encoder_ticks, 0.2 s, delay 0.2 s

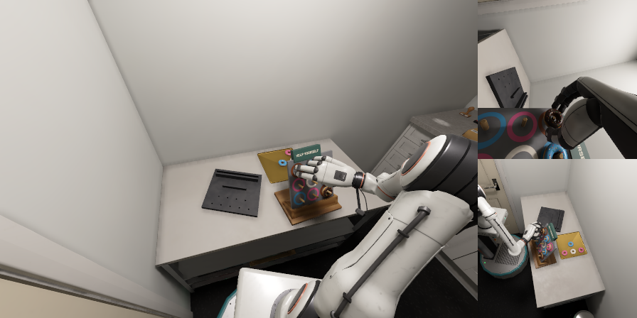R joints 37 30 112 -72 -109 29, 578 -56 247, 65 48 -59, -21 86 47, 47, tips 22 30 176, 33 99 178, 9 99 178, -14 58 89, -30 56 81. Torso joints 578. Base. Head 8 45. Camera 22 166 848, 71 10 -70, 13 -99 0
2470,2390,3326,1228,810,2382,47,22,30,176,33,99,178,9,99,178,-14,58,89,-30,56,81,578,0,0,2048,2136,2555

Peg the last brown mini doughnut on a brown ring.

2452,2412,3311,1235,829,2368,44,21,33,177,34,97,178,9,100,177,-14,58,89,-30,56,81,578,0,0,2048,2136,2555
